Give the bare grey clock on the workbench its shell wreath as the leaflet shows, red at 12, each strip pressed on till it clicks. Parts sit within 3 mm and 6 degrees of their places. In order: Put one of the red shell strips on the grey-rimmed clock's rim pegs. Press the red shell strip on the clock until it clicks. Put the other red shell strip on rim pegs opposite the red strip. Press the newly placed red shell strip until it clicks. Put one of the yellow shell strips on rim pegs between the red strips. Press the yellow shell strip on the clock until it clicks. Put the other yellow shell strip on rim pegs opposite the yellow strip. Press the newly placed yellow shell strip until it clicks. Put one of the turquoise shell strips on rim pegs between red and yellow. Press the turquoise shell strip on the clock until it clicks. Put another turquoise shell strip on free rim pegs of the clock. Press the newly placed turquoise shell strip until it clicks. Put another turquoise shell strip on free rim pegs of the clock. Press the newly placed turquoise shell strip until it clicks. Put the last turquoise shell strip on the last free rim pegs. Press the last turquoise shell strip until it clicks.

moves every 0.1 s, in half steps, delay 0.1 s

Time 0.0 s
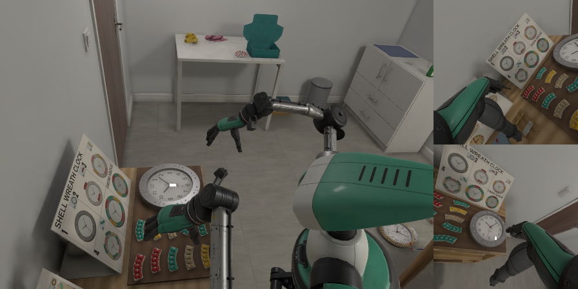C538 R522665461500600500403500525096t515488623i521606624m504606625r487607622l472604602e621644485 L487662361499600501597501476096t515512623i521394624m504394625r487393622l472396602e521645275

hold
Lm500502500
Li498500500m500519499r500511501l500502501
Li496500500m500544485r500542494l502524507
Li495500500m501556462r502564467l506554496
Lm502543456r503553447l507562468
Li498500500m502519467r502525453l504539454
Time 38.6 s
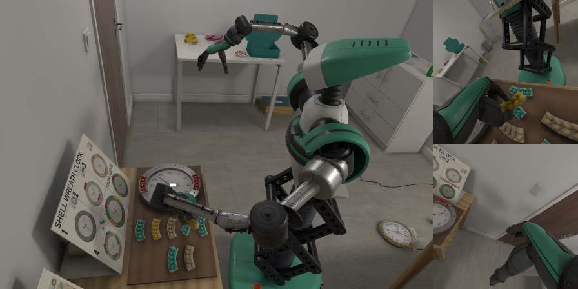C538 R508633553500600500400500509096t515488623i521606624m504606625r487607622l472604602e608599588 L489715419501600500451500413010t515471625i515435625m506456566r490459560l478460554e546651365

L442500584500424502500
L447504577500432502500
L456510564500444502500
L470514546500460504500e491500511
L481516527500476504500
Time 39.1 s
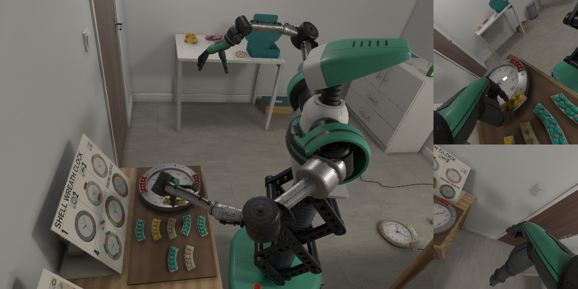C538 R508633553500600500400500509096t515488623i521606624m504606625r487607622l472604602e608599588 L475717439502600501509500400010t515471625i515435625m506456566r490459560l478460554e543652370

L491514511500488504500
hold
L500504500
hold
hold
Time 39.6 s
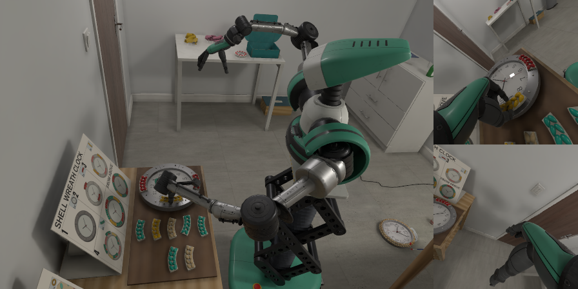C538 R508633553500600500400500509096t515488623i521606624m504606625r487607622l472604602e608599588 L474719440500600501515501401010t515471625i515435625m506456566r490459560l478460554e542653370

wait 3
L500500498
L499504494500498500500
L499506494
L500506496
L500504500
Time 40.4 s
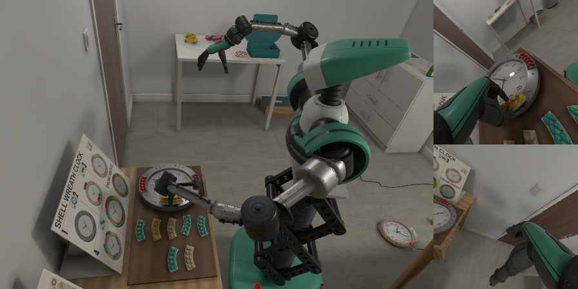C538 R508633553500600500400500509096t515488623i521606624m504606625r487607622l472604602e608599588 L474720439500600501515501401010t515471625i515435625m506456566r490459560l478460554e543653370

L500506500
L500508500
L500510500
L500508500
L500506500
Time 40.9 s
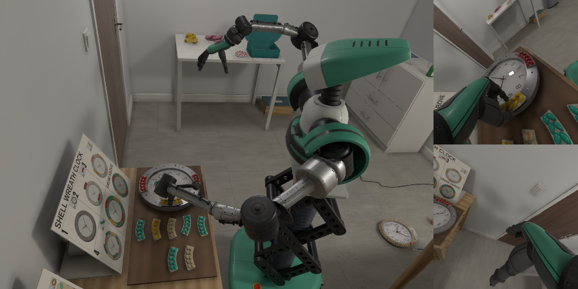C538 R508633553500600500400500509096t515488623i521606624m504606625r487607622l472604602e608599588 L474722439500600501515501401010t515471625i515435625m506456566r490459560l478460554e543654371

L500504500
hold
L500502500
hold
hold
hold
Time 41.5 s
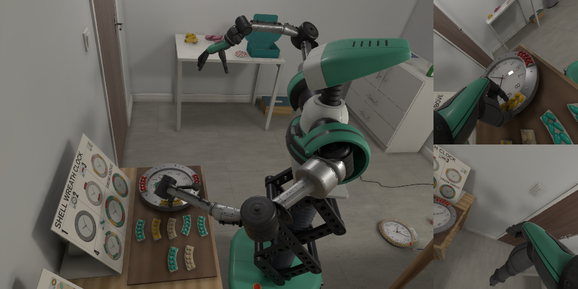C538 R508633553500600500400500509096t515488623i521606624m504606625r487607622l472604602e608599588 L474722439500600501515501401012t515472625i515434626m506456566r490459560l478460554e543655371

Lt500496499i500504499
L500500500t500499500i500501500
L500498500t500501500i500499500
Lt500502500i500498500
L500496500t500502500i500498500
L500492500t500503500i500497500
L500490500t500501500i500499500m500500501r500500501l500500501
L500488500m500501503r500500502l500501502
L500488500t500494500i500505500m500500508r500501506l501501506
L500488500i500510500l501501505
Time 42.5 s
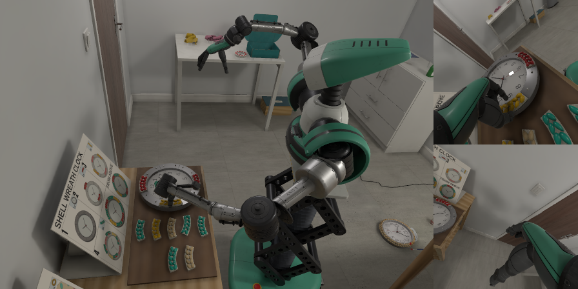C538 R508633553500600500400500509096t515488623i521606624m504606625r487607622l472604602e608599588 L474720439500600501515501401014t515474625i515432626m506457568r490459561l478461555e543654370

L500490500t500494500i500508500
Lt500495500i500506500
Lt500495500i500504500
Lt500497499i500504499
Lt500499500i500502500
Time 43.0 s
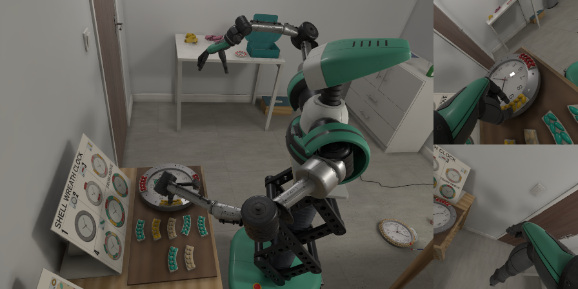C538 R508633553500600500400500509096t515488623i521606624m504606625r487607622l472604602e608599588 L473719439500600501515501401001t515465625i516442626m506456574r490460566l479461560e543653370

L502504500t500498500
L502506500i500499500
L500508500
L500510500
L500510500
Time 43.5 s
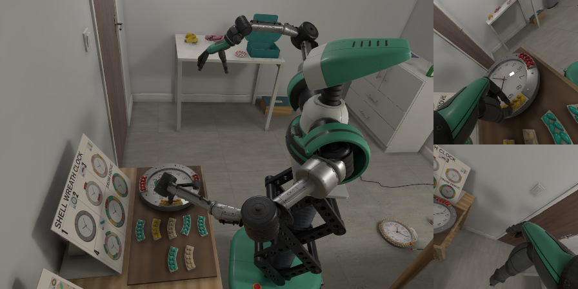C538 R508633553500600500400500509096t515488623i521606624m504606625r487607622l472604602e608599588 L473720439500600501515501401000t515463625i516444625m506456574r490460566l479461560e543654370

L502514500
L502518500
L502522498498500498500
L502526498
L501530496t500499499i499497501
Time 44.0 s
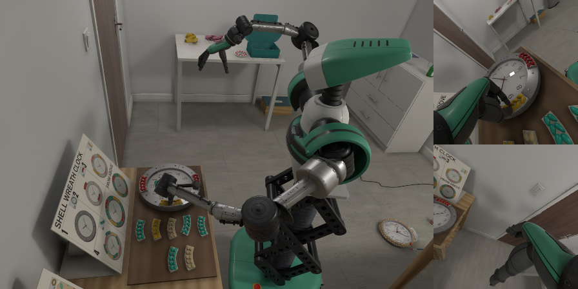C538 R508633553500600500400500509096t515488623i521606624m504606625r487607622l472604602e608599588 L473721440500600501516501401000t515465625i516446624m506456574r490460566l479461560e542654371

L501534496t500498499i499496502
L503536496i499495502
L498502498500500500500t500496499i499493503
Lt500495499i499492503
L496504500t500496499i499492502
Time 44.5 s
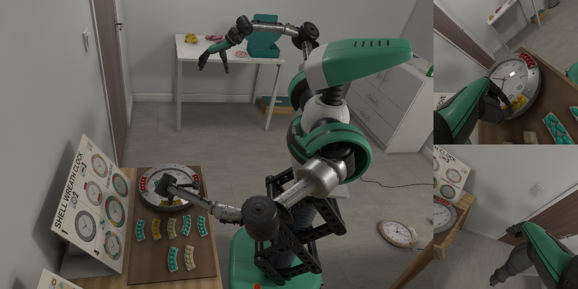C538 R508633553500600500400500509096t515488623i521606624m504606625r487607622l472604602e608599588 L473720440500600502516502401000t515464624i516443626m506456574r490460566l479461560e543655371

Li500500499
Li500503499
Lt498499500
L500500500t499504500i500497500
L500490500t499511500i499491500
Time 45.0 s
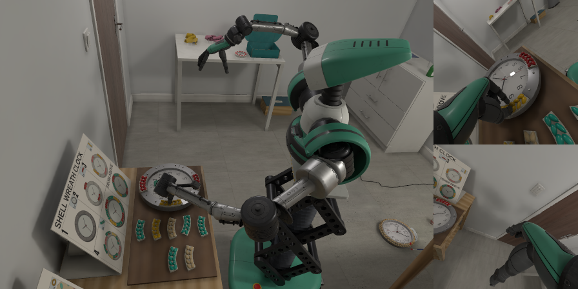C538 R508633553500600500400500509096t515488623i521606624m504606625r487607622l472604602e608599588 L473720440500600502516502401000t515463624i516442626m506456574r490460566l479461560e543655371

L498480496500496500500t499517499i499487499
L497476492500488500500t500513500
L494482485500474500500t501506500
L491490477500458500500i500498500
L488496467500444500500t500499500
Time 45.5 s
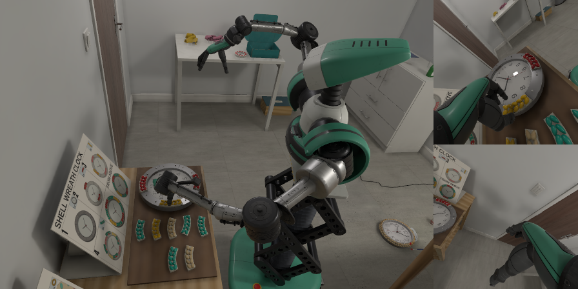C538 R508633553500600500400500509096t515488623i521606624m504606625r487607622l472604602e608599588 L472717438500600501528502404021t515478624i515429625m507456574r490460566l479461560e545652367

L485500462500432500500e526474463
L485500458498424500500
L485500458498422500500
L485500458500422500500
L482500456500422500500
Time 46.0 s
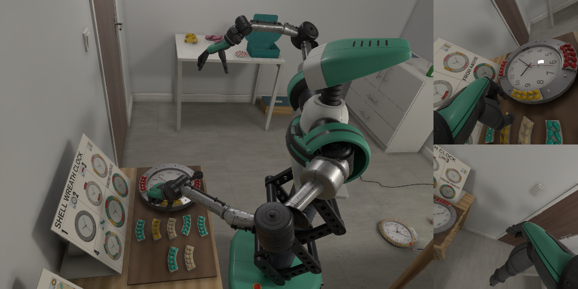C538 R508633553500600500400500509096t515488623i521606624m504606625r487607622l472604602e608599588 L468717427499600501579501439020t515478624i515429625m507456574r490460566l479461560e551647359

L482504456498422500500
L482516456498420500500
R500500500 L483524460498426502500
L486530466498438502500
L489528475498454500500e486514518
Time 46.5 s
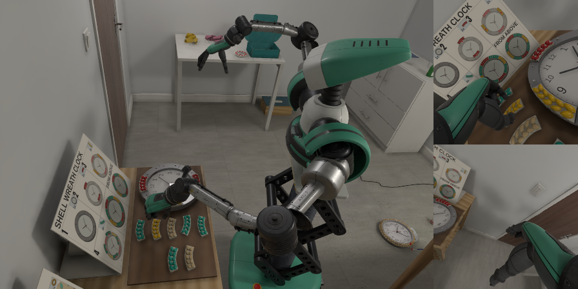C538 R508633553500600500400500509096t515488623i521606624m504606625r487607622l472604602e608599588 L464720416498600501600502500020t515478624i515429625m507456574r490460566l479461560e551651360

L494524485500470498500
L497514492500484500500
L500508498
hold
hold
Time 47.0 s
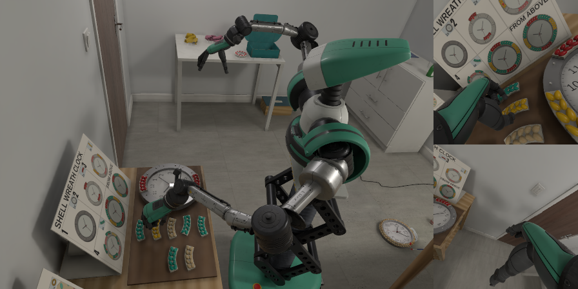C538 R508633553500600500400500509096t515488623i521606624m504606625r487607622l472604602e608599588 L463724414498600501598502519020t515478624i515429625m507456574r490460566l479461560e549652362

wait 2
L502502500
L504506498
L504508498
L504510498500502500500
L502510500
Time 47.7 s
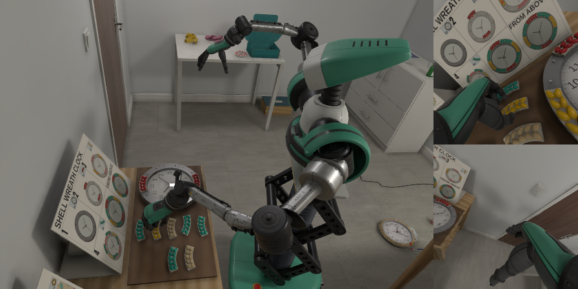C538 R508633553500600500400500509096t515488623i521606624m504606625r487607622l472604602e608599588 L463726413498600500598502518020t515478624i515429625m507456574r490460566l479461560e550653362

L502510500
L500510500
L500510500
L500510500
L502510500
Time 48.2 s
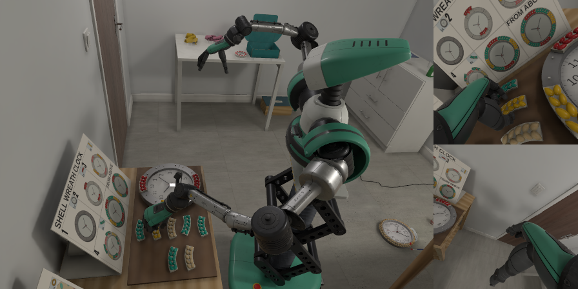C538 R508633553500600500400500509096t515488623i521606624m504606625r487607622l472604602e608599588 L463729413498600500598502518020t515478624i515429625m507456574r490460566l479461560e550654363

L502508500t500497500i500503500
L500506500t500491500i500509500
Lt500498500i500502500
Lt501495499i501505499m500500497r500499498l500499498
Lt501496499i501504499r500500497l501500497
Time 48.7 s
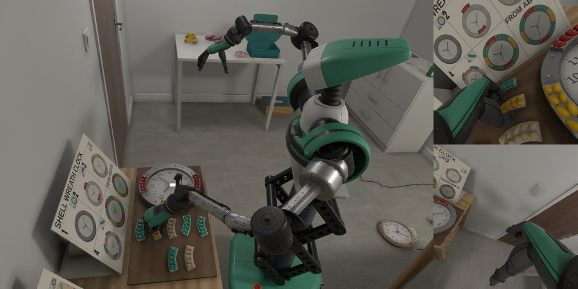C538 R508633553500600500400500509096t515488623i521606624m504606625r487607622l472604602e608599588 L463730413498600500598502518014t515474624i515433625m507456574r490460565l479461559e550655363

Lt501494499i501506499m500500497
Li500505499m500500497r500500497l500500497
Lm500500497r500500497l500500498
Lm500500497l500499498
L500496500m500500497r500499498l500499498
